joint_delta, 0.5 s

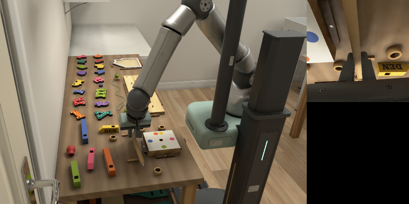R joints -98 38 11 111 -44 48 139, -2 465 36, 42 2 -91, -5 100 0, 11. Torso joints 478. Base. Camera -915 607 679, 86 -21 -48, -21 -98 4

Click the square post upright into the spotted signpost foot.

R647414601549657438329489
